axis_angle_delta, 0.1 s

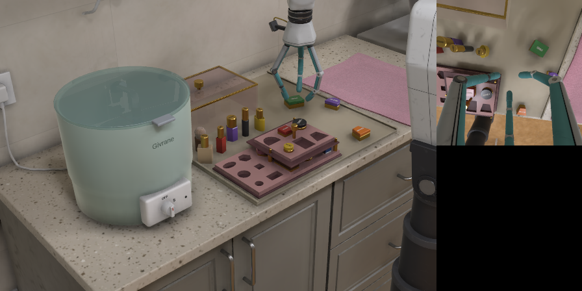R 498 -226 104, 0 0 -100, -51 -86 0, 50, tips 0 -31 199, 27 16 199, -27 16 199. Base. Camera -387 1062 879, 58 -63 -51, -75 -66 -4

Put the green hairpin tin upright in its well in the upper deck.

position: 1.4 -1.7 0.0; rotation: 0.01 0.00 1.00 12.5; gripper: 5.0; thumb: 0.0 0.0 0.0; index: 0.0 0.0 0.0; middle: 0.0 0.0 0.0
base: 0.0 0.0 0.0
